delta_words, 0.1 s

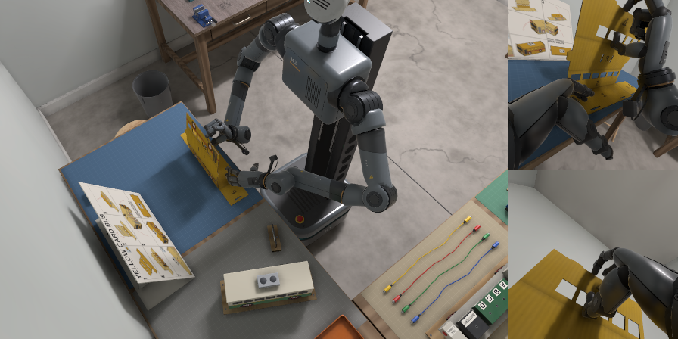R -207 1219 851, -78 -17 -60, 13 -99 11, 21, tips 17 21 108, 26 72 110, 6 45 63, -14 43 56. L -73 1391 827, -24 62 75, 96 3 28, 96, tips 17 13 122, 29 -106 123, 6 -107 125, -18 -108 121. Base. Camera 1430, -2 86 51, 100 2 0

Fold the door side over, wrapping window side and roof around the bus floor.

R right 1 down 5 away 5 tipnear 1 tipleft 1 close 15t501511496i499487494m500500500r500499500 L down 7 near 2 tipaway 1 tipright 2t500500500i500500500m500500500r500499500 B500500500
